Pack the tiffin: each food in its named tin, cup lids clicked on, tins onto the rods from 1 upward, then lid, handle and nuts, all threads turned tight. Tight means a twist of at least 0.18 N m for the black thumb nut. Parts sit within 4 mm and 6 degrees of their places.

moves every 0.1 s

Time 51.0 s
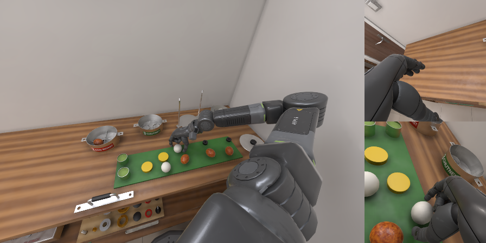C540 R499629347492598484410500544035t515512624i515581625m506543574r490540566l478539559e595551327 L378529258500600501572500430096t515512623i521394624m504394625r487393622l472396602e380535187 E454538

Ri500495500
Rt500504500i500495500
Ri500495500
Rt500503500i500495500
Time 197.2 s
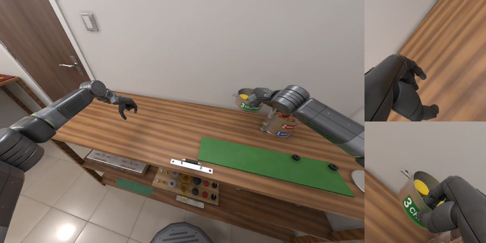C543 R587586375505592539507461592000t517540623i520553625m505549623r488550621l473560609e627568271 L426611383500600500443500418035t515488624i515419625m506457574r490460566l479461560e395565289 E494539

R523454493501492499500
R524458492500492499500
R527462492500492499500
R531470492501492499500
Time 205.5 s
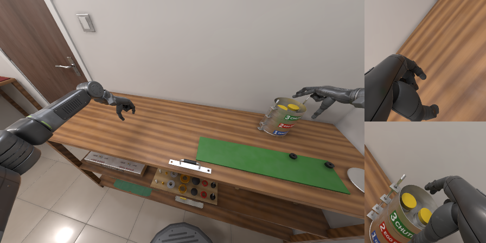C542 R638582367490593535469464588096t515488623i524606624m507606625r490540566l478539560e633557256 L420612381500600500446500416035t515488624i515419625m506457574r490460566l479461560e392565285 E492539

E403481
E383477
E379476
E392479
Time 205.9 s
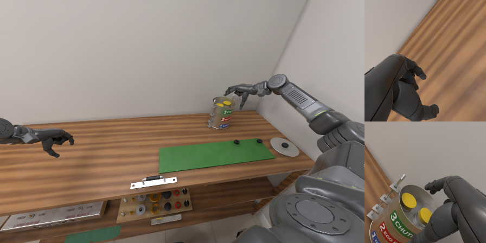C537 R564584413476593527434464565096t515488623i524606624m507606625r490540566l478539560e608559311 L362614331500600500488500401035t515488624i515419625m506457574r490460566l479461560e378567233 E466534

E421484
hold
hold
hold
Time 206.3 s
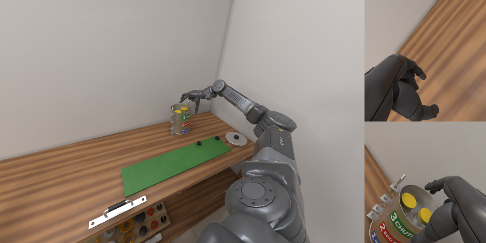C533 R513585423470593520419464546096t515488623i524606624m507606625r490540566l478539560e582561337 L340615290500600500514500401035t515488624i515419625m506457574r490460566l479461560e381568200 E451531

hold
hold
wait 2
R511503497500501499500t500505501i500495501m500494500
R524508496499503498500t500510501i500490501m500489500
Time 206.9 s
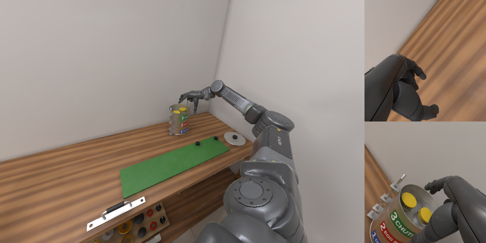C533 R513586423470593520418464545096t515489623i524604625m507605625r490540566l478539560e583560336 L340615289500600500515500401035t515488624i515419625m506457574r490460566l479461560e382568199 E451531

R539513494498507497500t500511501i500488501m500488500e522483483
R548518492498510497500t500513500i500488500m500488500e525482479
R554520492497513496500t500512500i500489500m500488500e523480478
R556521492495515495500t500512500i500489500m500488500
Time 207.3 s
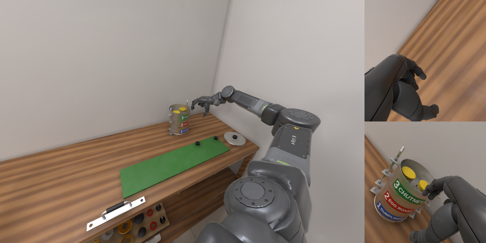C533 R533594421477595520424470558068t515505624i524588626m506588625r490540566l478539560e592552328 L339615289500600500515500401035t515488624i515419625m506457574r490460566l479461560e381568199 E451531

R557523492494516493500t500511500i500489500m500489500
R556522493493517494500t501512500i500495500m500495500r500500499l501500499
R555521493493518495500t500499500i500499500m500499500r501500500l501500500
R556521493493518495500t500501500i500498500m500498500r500500501
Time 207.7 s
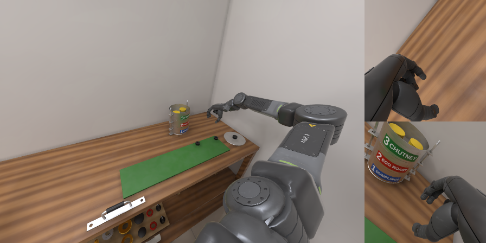C533 R557604418490598514439482578047t516517624i524579626m506579625r490540566l479539559e597545320 L339615289500600500515500401035t515488624i515419625m506457574r490460566l479461560e381568200 E451531

R557522493493517495500t500514498i499491499m500491499r500500499l500500499
R557522493493516495500t500501500i500498500m500498500r499500500l500500501
R555521494493515496500t500497500l500500501
R554521494494513497500r500500501
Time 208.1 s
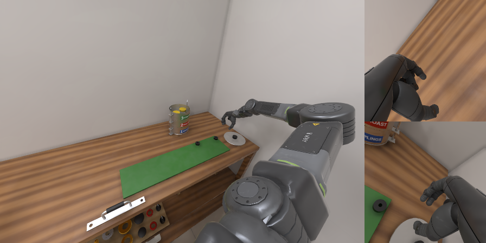C533 R583614415498600505460495591042t515519624i523576625m506576625r490540566l479539560e599543318 L339615289500600500515500401035t515488624i515419625m506457574r490460566l479461560e381569200 E451531

R545519494496509498500m500502500
R533516495497506499500
R517516497498504499500l500500499
R506516499
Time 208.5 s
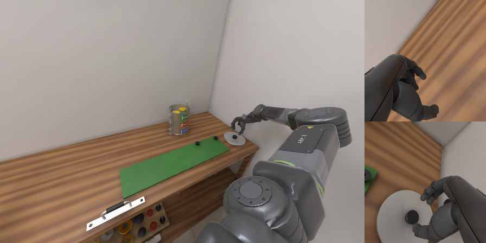C533 R597623413500600500470500595046t515516624i523577626m506577625r490540566l479539560e599547319 L339615289500600500515500401035t515488624i515419625m506457574r490460566l479461560e381569200 E451531

R501510499
R499503499
hold
hold
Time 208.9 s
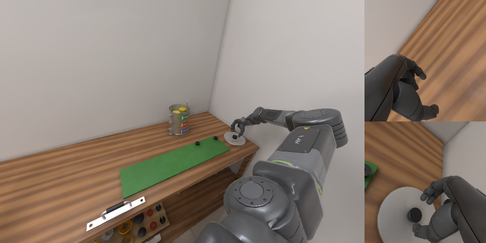C533 R598626413500600500470500595046t515516624i524577626m506577625r490540566l478539559e599548320 L339615289500600500515500401035t515488624i515419625m506457574r490460566l479461560e381568199 E451531

R500507499
R500515499
R500517499
R500514499e500512502
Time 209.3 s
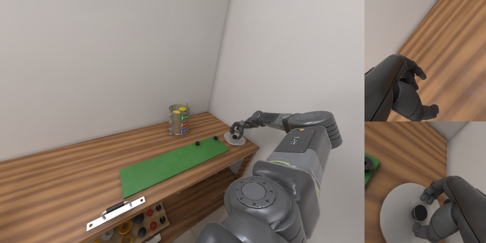C533 R598632413500600500470500595046t515516624i524577626m506577625r490540566l478539559e598551321 L339615289500600500515500401035t515488624i515419625m506457574r490460566l479461560e381569199 E451531

R499507499
R499501499
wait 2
Rt500503500i500497500m500498500
Rt500505500i500495500m500495500
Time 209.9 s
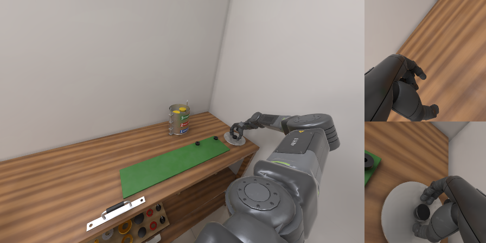C533 R598633413501600500470500595043t515518624i524575626m506576625r490540566l478539559e598553321 L339615289500600500515500401035t515488624i515419625m506457574r490460566l479461560e381568199 E451531

Ri500494500
Rt500504500i500494500m500495500
Rt500504500i500494500m500495500
Ri500494500m500495500
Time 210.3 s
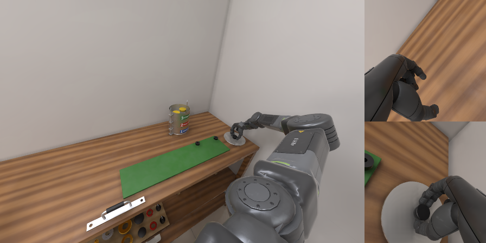C533 R598633413501600500470500595030t515523624i524567626m506569625r490540566l478539559e598553321 L339615289500600500515500401035t515488624i515419625m506457574r490460566l479461560e381568199 E451531

Rt500504500i500494500m500495500
Rt500504500i500499500m500495500
Rt500499500m500495500
Rt500502500i500497499m500499500
Rt500507499i500494499m500498499r500500499
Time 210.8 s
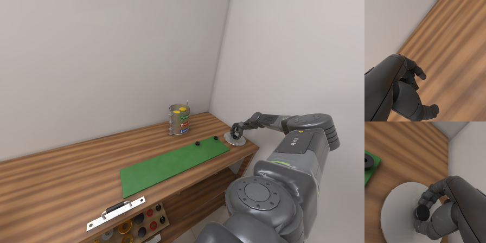C533 R598633413501600500470500595026t515524625i524565626m506565626r490540566l478539559e598553321 L339615289500600500515500401035t515488624i515419625m506457574r490460566l479461560e381569199 E451531

Rt500510498r500500497l501500497
Ri499495499
Rt500510498i499494499m500496499r500500497
Rt501509498r500500497l501501497
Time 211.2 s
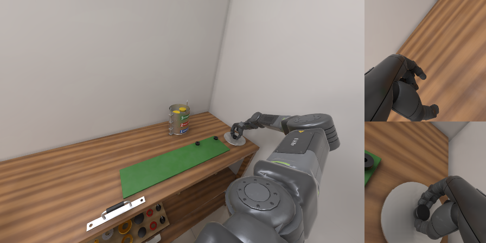C533 R598633413501600500470500595025t515525624i524564626m507565625r490540563l479539556e598553321 L339615289500600500515500401035t515488624i515419625m506457574r490460566l479461560e381569200 E451531

Rr500500497
Rt501510498i499494498r500500497l500501498
Rr500500497l500500498
Rl500500498
Rr500501498l500501498
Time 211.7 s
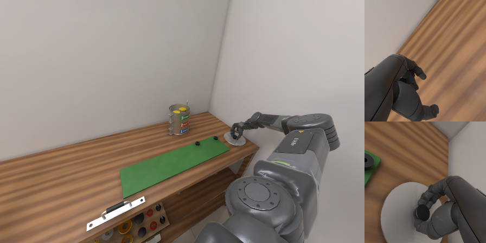C533 R598633413500600500470500595025t515525625i524564626m507565625r490540558l479540552e598553321 L339615289500600500515500401035t515488624i515419625m506457574r490460566l479461560e381568200 E451531

R500497499t502511497r500501498
R500488499i499494498m499496498
R498478499r500501499l500501499
R492470497
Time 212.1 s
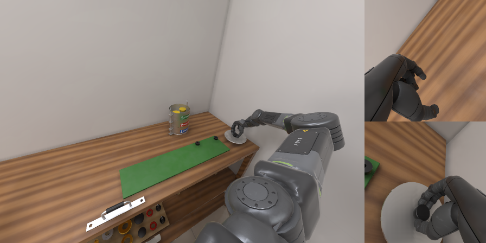C533 R597628413501600500470500595024t516525624i524564626m506565625r490541557l478542551e599551320 L339615289500600500515500401035t515488624i515419625m506457574r490460566l479461560e381568199 E451531

R485466496t501512497i499493498r499501499
R478462495r499501499
R471459494t501512498m500496499r499501499
R469458493500499501500i498492498
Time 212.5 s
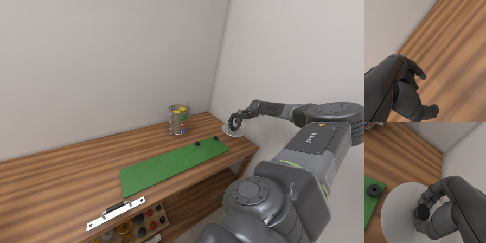C533 R587612411501600500470500595024t515525624i524564626m506565625r490542556l478542551e600541315 L339615289500600500515500401035t515488624i515419625m506457574r490460566l479461560e381568199 E451531

R469458493
R469458493e495474493
R468458493500499500500e493474495
R468458493e493477495
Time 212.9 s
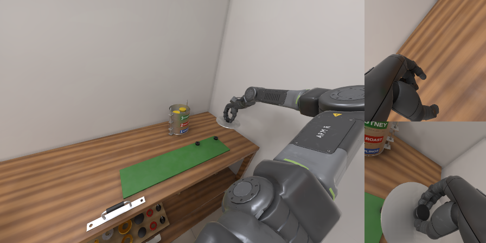C533 R574594409501600500468500595024t515525625i524564626m506565625r489542556l478542551e598530312 L339615289500600500515500401035t515488624i515419625m506457574r490460566l479461560e381569200 E451531

R467459494e492480496
R463464496500499501500e489483501
R459471499e486485506
R455480504500499500500
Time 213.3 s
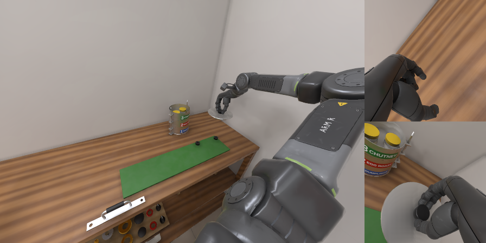C533 R557580408500600500467500595024t515525625i524564626m506565625r489542556l478542551e594521312 L339615289500600500515500401035t515488624i515419625m506457574r490460566l479461560e381568200 E451531

R451488507500499500500
R450494510
R450497512501499501500e475497524
R451498515e472498525
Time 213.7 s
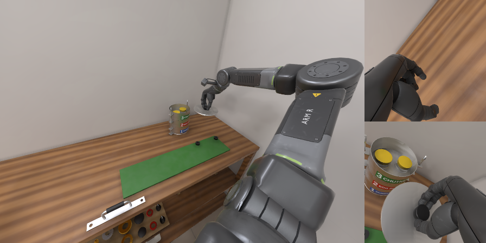C533 R536579413500600500466500594024t515525625i524564626m506565625r489542556l478542551e584519321 L340615289500600500515500401035t515488624i515419625m506457574r490460566l479461560e381568199 E451531

R453497517501499500500e468500527
R455497522e464502527
R457497525500499501500e459503527
R458497528e455505526
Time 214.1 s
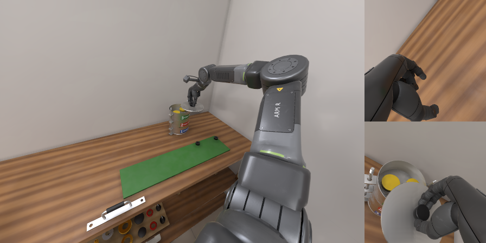C533 R517579423500600499465501594024t515525625i524564626m506565625r489542556l478542551e568519333 L340615289500600500515500401035t515488624i515419625m506457574r490460566l479461560e382568199 E451531

R460497529501499501500e453508524
R464498527
R469499523
R478503515
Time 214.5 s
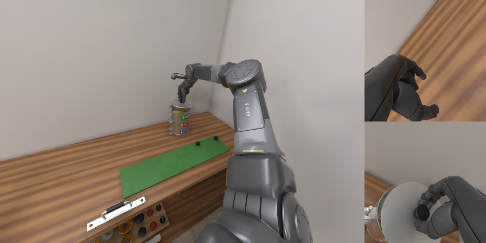C533 R502580435500600499464501593024t515525625i524564626m506565625r489542556l478542551e549524342 L340615289500600500515500401035t515488624i515419625m506457574r490460566l479461560e382568199 E451531

R487508508501499500500
R495512503
R499514500
R501509499
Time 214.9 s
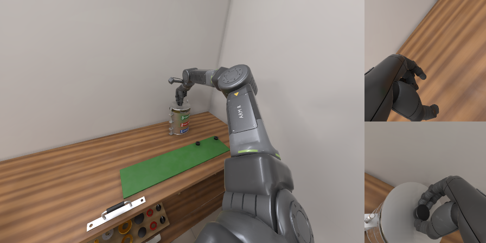C533 R500586437500600500464500593024t515525625i524564626m506565625r489542556l478542551e544527345 L340615289500600500515500401035t515488624i515419625m506457574r490460566l479461560e382568199 E451531

hold
hold
hold
hold
R501502498501500501500
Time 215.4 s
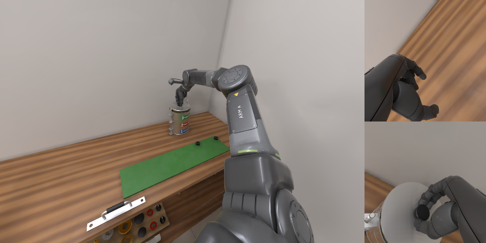C533 R500587437500600500464500593024t515525625i524564626m506565625r489542556l478542551e545528345 L340615289500600500515500401035t515488624i515419625m506457574r490460566l479461560e382568199 E451531

R501507497502500501500
R502509497
R501507498
R500504498
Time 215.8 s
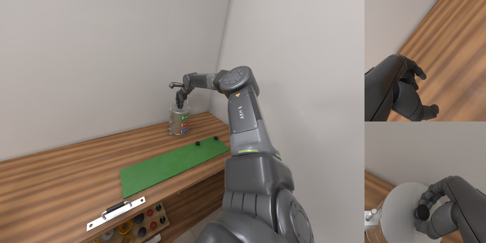C533 R500591436499600502464498593024t515525625i524564626m506565625r489542556l478542551e546528345 L340615289500600500515500401035t515488624i515419625m506457574r490460566l479461560e382568199 E451531

hold
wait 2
Rt500509498i499494498m501497499
Rt500503500i500498500m500499500
Rt500499500i500501500m500501500
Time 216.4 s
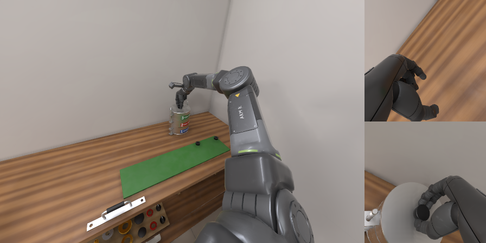C533 R500591436499600502464498593025t515525625i524564626m506565625r489542556l478542551e546529345 L340615289500600500515500401035t515488624i515419625m506457574r490460566l479461560e382568199 E451531

Rt500499500i500501500
Rt500498500i500502500m500502500
Rt500498500i500503500m500503500
Rt500495500i500507500m500506500r500499501l500499501
Rt500493500i500510500m500509500r501497503
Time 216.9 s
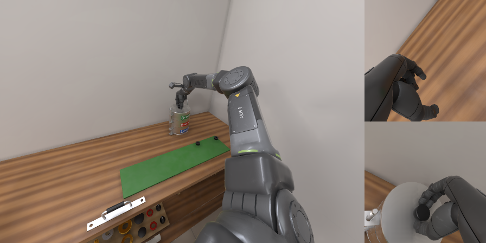C533 R500591436499600501464498593033t515521625i524569626m506569625r489542556l478542551e546529345 L340615289500600500515500401035t515488624i515419625m506457574r490460566l479461560e382568199 E451531

Rt500496500r500498506l501498505
Rl501499504
Rr500500503l501499506
Rr500500502
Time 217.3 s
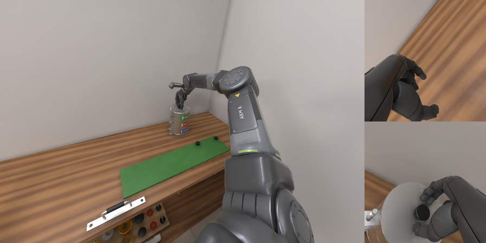C533 R500591436499600502464498593044t515517625i524577626m506576625r490540562l479540556e546529345 L340615289500600500515500401035t515488624i515419625m506457574r490460566l479461560e382568199 E451531

R500497499r500500502l500499503
R500488498r500500502
R498478496501499499500r500500502
R492471488503497495500r500500502
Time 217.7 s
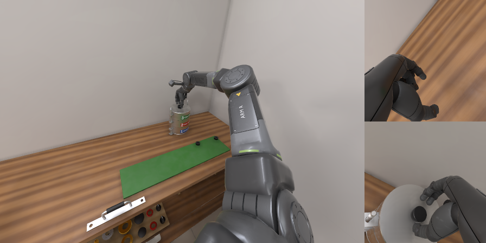C533 R500587436500600502463498593044t515517625i524577626m506576625r490540565l478539559e546527344 L340615289500600500515500401035t515488624i515419625m506457574r490460566l479461560e382568199 E451531

R486471478504494490500
R477475468507490486500
R473483461509487482500
R474492462510487481500e489474484
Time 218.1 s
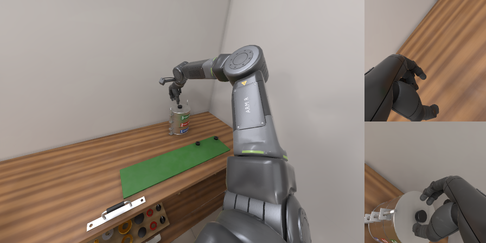C533 R492577425518597513450498587044t515517625i524577626m506576625r490540566l478539559e543513337 L340615289500600500515500401035t515488624i515419625m506457574r490460566l479461560e382568199 E451531

R478500466511487482500e493484490
R482510472512486483500e494492495
R485517477513486483500e492497498
R490526483514486483500e493506505
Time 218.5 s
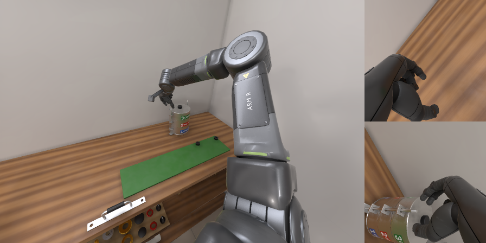C533 R484580413538585536433499575044t515517625i524577626m506576625r490540566l478539559e540509334 L340615289500600500515500401035t515488624i515419625m506457574r490460566l479461560e382568199 E451531

R493532488515486484500e496515511
R497542492517485484500e501529520
R500549495519484485500e500539524
R501553497519485487500
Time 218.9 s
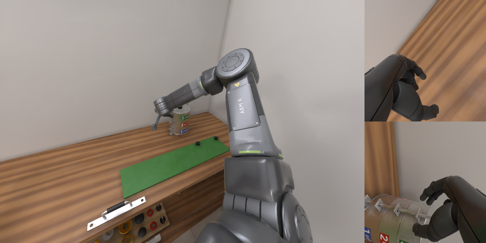C533 R482597411545563563419500558045t515517625i524577626m506576625r490540566l478539559e540520342 L340615289500600500515500401035t515488624i515419625m506457574r490460566l479461560e382568199 E451531

R501554497518486489500
R500543497514489493500
R500531498508493496500
R500515499504497498500
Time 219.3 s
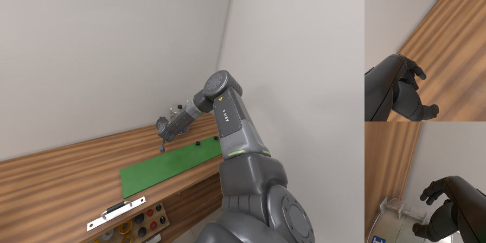C533 R482616411540543580411500545045t515517625i524577626m506576625r490540566l478539559e534533348 L340615289500600500515500401035t515488624i515419625m506457574r490460566l479461560e382568199 E451531

hold
hold
hold
hold
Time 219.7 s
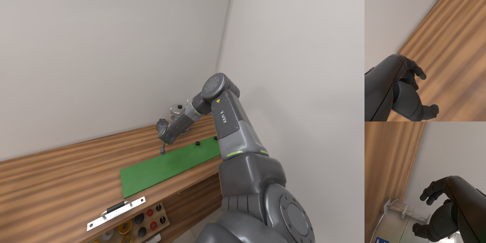C533 R482617411540542581410500544045t515517625i524577626m506576625r490540566l478539559e533534348 L340615289500600500515500401035t515488624i515419625m506457574r490460566l479461560e382568199 E451531

hold
hold
R501499500
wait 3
Re502503501
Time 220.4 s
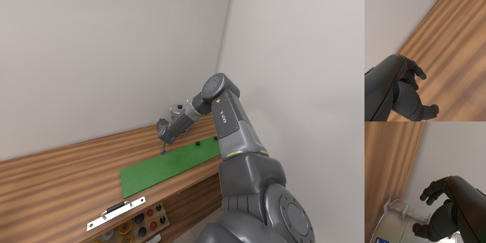C533 R482618411540542581410500544045t515517625i524577626m506576625r490540566l478539559e533534348 L340615289500600500515500401035t515488624i515419625m506457574r490460566l479461560e382568199 E451531

Re512510503
Re519518505
Re522519504
Re521520503
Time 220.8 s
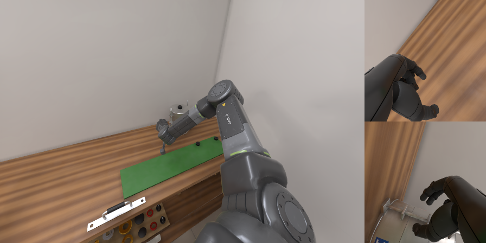C533 R482617411540542581410500544045t515517625i524577626m506576625r490540566l478539559e540540350 L340615289500600500515500401035t515488624i515419625m506457574r490460566l479461560e382568199 E451531

Re518522503
Re514517502
hold
hold
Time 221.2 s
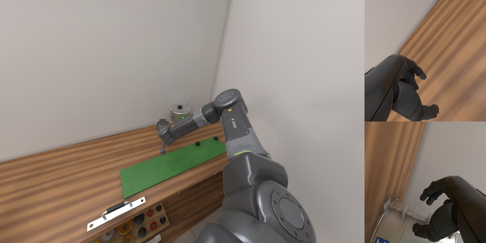C533 R482618411540542581410500544045t515517625i524577626m506576625r490540566l478539559e546547350 L340615289500600500515500401035t515488624i515419625m506457574r490460566l479461560e382569199 E451531

hold
R500498499
hold
R502498501498499501500t500506500i500493500m500495500
R504498505495498503500e504493498
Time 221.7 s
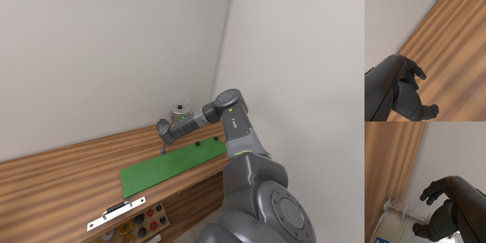C533 R482618411539543581410500544042t515518625i524575626m506575625r490540566l478539559e547547350 L340615289500600500515500401035t515488624i515419625m506457574r490460566l479461560e382569199 E451531

R506498509492498504500t500506500i500493500m500495500e505488497
R506498510491498504500t500503499i500496499m500498499e504488497
R506501510492499504500t500507499i499495499m500496499r500501499l501501499e503493498
R506504510t500502500i500500499m500498500r500501500l501500500e499495499
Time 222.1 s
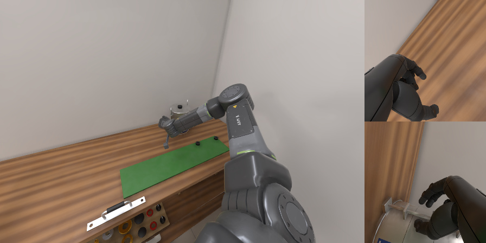C533 R485618416535555576409500541028t515525624i524567625m506570625r490540566l479539559e549542349 L340615289500600500515500401035t515488624i515419625m506457574r490460566l479461560e382568199 E451531

R505505508i500501500e496497500
R503502504r500500501l500500501
Rt500499500
hold
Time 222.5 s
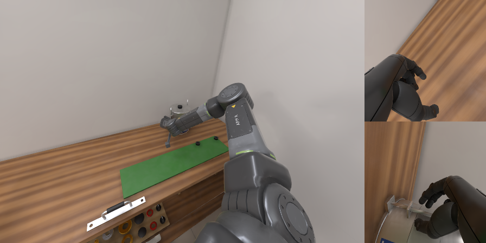C533 R486620418534556576409500541028t515525624i524568625m506569625r490540566l479539560e548542349 L340615289500600500515500401035t515488624i515419625m506457574r490460566l479461560e382568199 E451531

hold
R500498499
hold
hold
R499498498
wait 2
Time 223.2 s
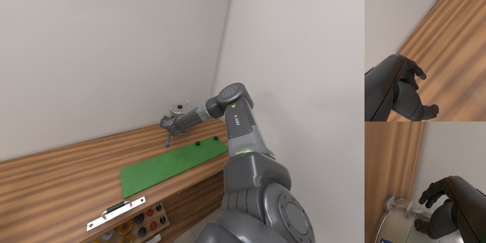C533 R486620418534556576409500541028t515525624i524568625m506569625r490540566l479539560e548542349 L340615289500600500515500401035t515488624i515419625m506457574r490460566l479461560e382568199 E451531

hold
R501498499t500505500i500495500m500495500
R502498500500499500500
Rt500505500i500495500m500495500
Rt500504500i500495500m500495500
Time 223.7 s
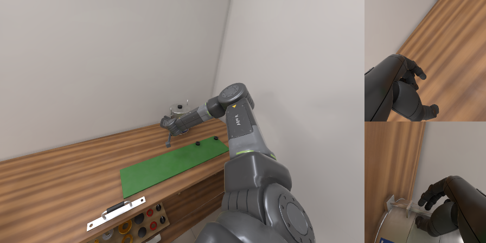C533 R486620418534556576409500541017t515531624i524563625m506563625r490540566l479539560e549542349 L340615289500600500515500401035t515488624i515419625m506457574r490460566l479461560e382568199 E451531

Rt500504500i500495500m500495500
Rt500504500i500495500m500495500
Rt500505500i500495500m500495500
R500499498t500505500i500495500m500495500
